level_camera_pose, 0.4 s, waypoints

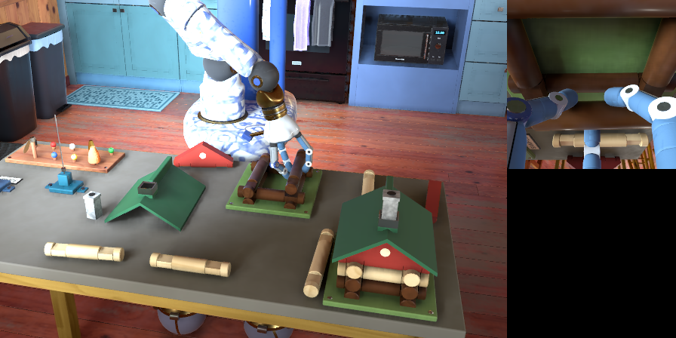R 103 643 1304, 31 95 -7, 67 -16 73, 36, tips 0 -24 146, 22 11 145, -24 15 147. Base. Camera 710, 0 44 90, 100 0 0
R526661576531595493567484573036t500500500i500500500m500500500 B500500500

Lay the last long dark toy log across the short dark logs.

R526666576531595493566484573021t500502499i496501499m505495498
